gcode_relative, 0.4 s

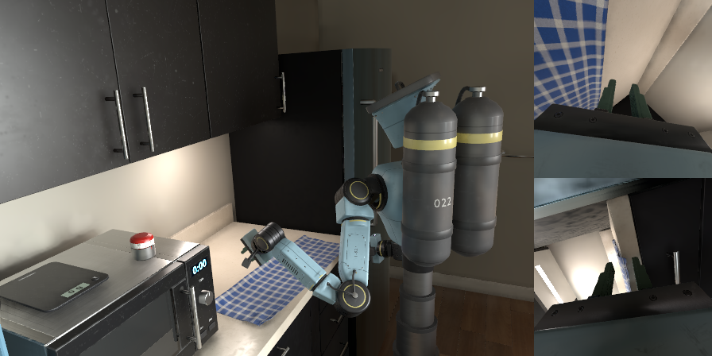R 329 76 915, 80 57 -16, -14 -9 -99, 32. L 178 567 1043, 78 18 -60, 48 44 76, 26. Camera -1141 861 1678, 93 -27 -26, -30 -95 -7

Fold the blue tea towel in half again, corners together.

T2 G91 G1 X80.2 Y-46.4 Z4.5 A-11.8 B-1.0 C-1.5 S29.9
